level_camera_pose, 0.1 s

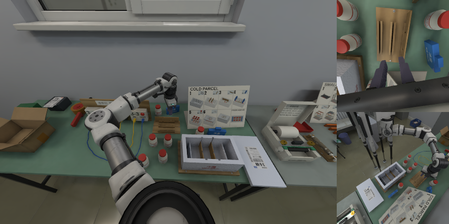R 9 507 528, 1 100 -1, -26 1 96, 26. Base. Camera 664, 0 70 72, 100 0 0
R502627382501600499474501596026 B500500500

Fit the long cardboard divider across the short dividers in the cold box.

R496632388501600500489500599026
